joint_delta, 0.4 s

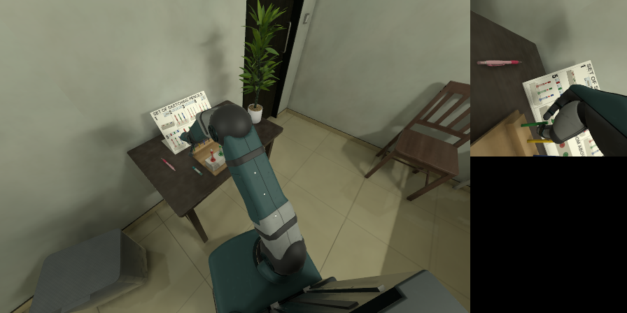R joints -15 39 96 -4 -33, 710 169 99, 35 -25 -90, 75 66 11, 4, tips 15 33 124, 16 61 125, 6 43 74. Torso joints 529. Base. Camera 14 148 728, 62 -21 -75, -32 -95 0

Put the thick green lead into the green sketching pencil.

R500500500500500496t500506500i501493500m500500500 B500500500
